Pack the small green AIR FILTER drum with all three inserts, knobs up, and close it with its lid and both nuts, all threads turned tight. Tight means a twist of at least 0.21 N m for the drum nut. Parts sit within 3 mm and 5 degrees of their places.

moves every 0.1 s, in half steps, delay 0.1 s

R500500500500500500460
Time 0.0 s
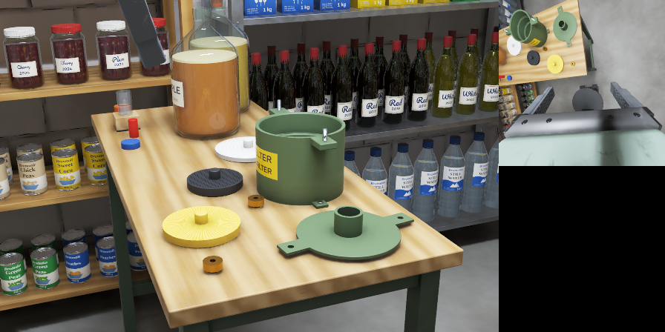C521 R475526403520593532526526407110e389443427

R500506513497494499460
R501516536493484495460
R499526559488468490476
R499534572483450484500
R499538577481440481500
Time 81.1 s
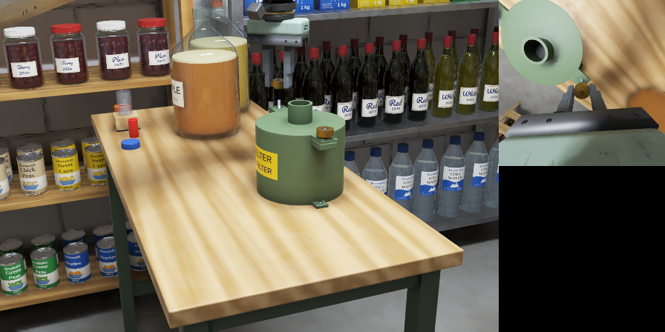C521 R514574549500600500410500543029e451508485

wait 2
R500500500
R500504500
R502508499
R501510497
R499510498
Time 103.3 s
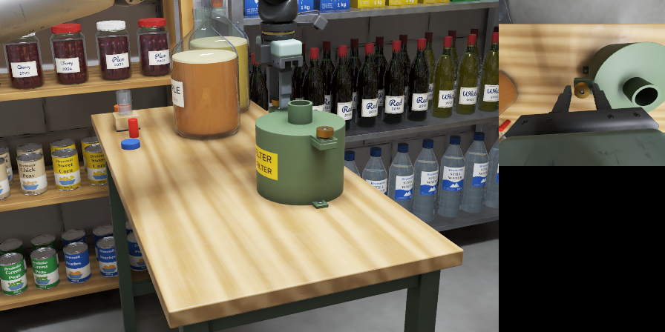C521 R515584549500600500540500408040e456514480

hold
hold
hold
R501500502500510500500
R501500502500550500500
R501500502500592500500
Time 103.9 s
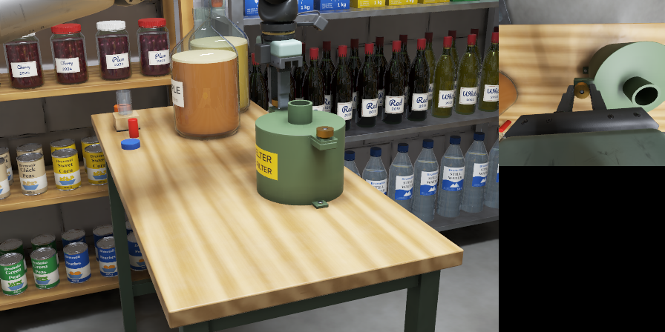C521 R515584549500600500533500405029e456514481

R500500500500612500500
R500500500500616500500
R500500500500616500500e500500504
R501500502500616500500
R500500500500614500500
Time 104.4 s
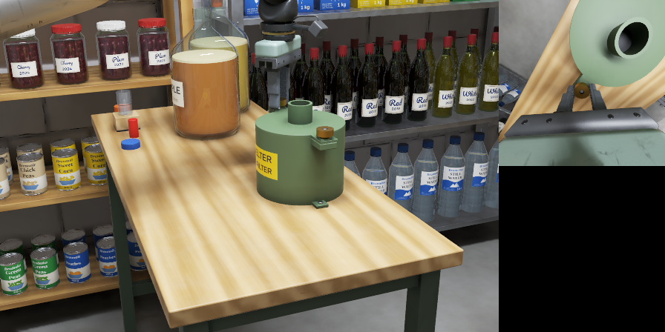C521 R515584549500600500442500419029e455513482

R500500500500614500500
R500500500500616500500
R500500500500616500500
R500500500500614500500
R500500500500614500500
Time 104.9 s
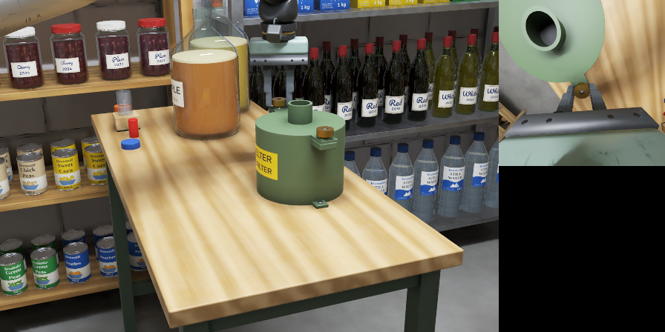C521 R515584549500600500404500527029e453511484

R500500500500616500500
R500500500500616500500
R500500500500614500500
R500500500500614500500
R500500500500616500500
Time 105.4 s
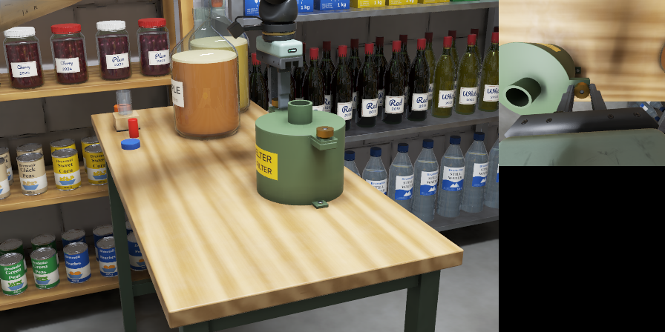C521 R515584549500600500480500598029e450509487

R500500500500616500500e498500505
R500500500500614500500
R500500500500614500500
R500500500500614500500
R500500500500616500500
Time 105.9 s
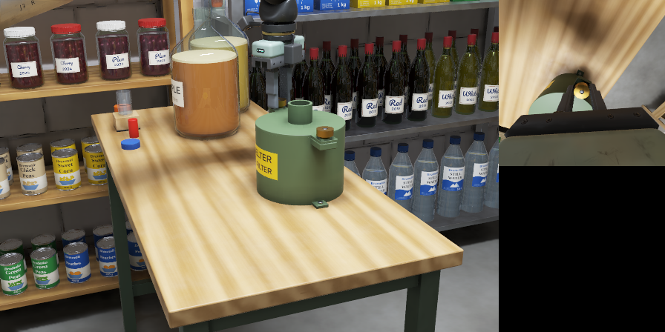C521 R515584549500600500579500561029e448509489

R500500500500616500500
R500500500500614500500
R500500500500614500500
R500500500500608500500
R500500500500566500500
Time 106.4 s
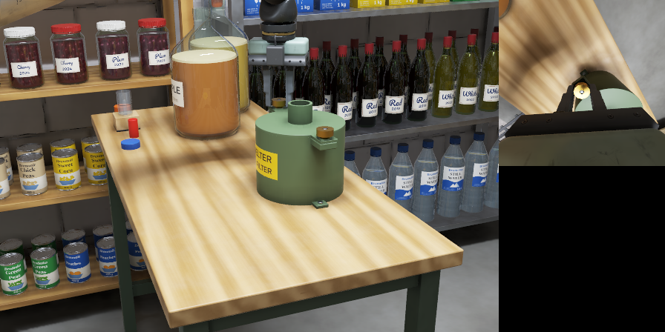C521 R515584549500600500590500457029e446508492

R501500502500522500500
hold
hold
R500500500500500500511
hold
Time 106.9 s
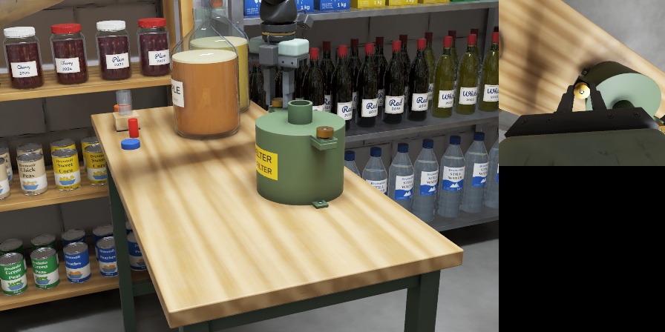C521 R515584549500600500580500440031e446508493

hold
hold
R500500500500490500500
R500500500500450500500
R500500500500408500500
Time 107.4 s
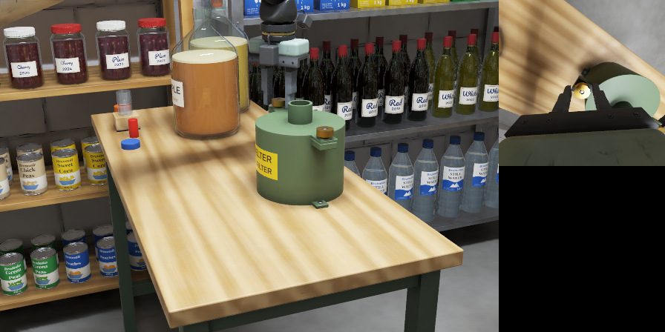C521 R515584549500600500589500455040e446508492

R500500500500390500500
R500500500500388500500
R500500500500388500500
R500502500500388500500
R500502500500386500500e512504485
